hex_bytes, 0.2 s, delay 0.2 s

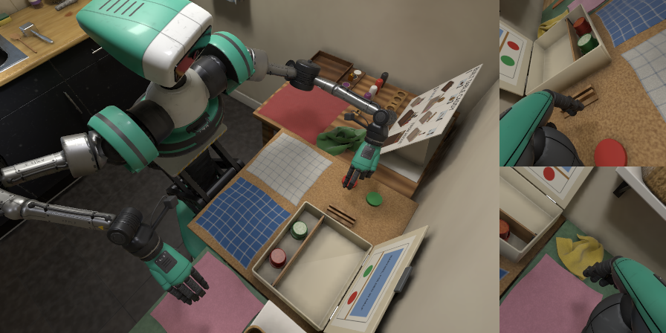R -208 723 153, 0 100 0, 77 1 -64, 96, tips 15 -12 123, 21 106 124, 4 106 125, -13 107 122, -28 104 102. L 311 846 507, 0 100 1, 50 0 86, 96, tips 15 10 124, 23 -104 125, 7 -104 126, -10 -40 66, -21 -39 59. Base. Camera 926, -6 84 55, 100 7 0

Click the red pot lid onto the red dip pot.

800800800800800800000800800800800800800800800800800800800800800800800800800800800800000800800800800800800800800800800800800800800800800800800
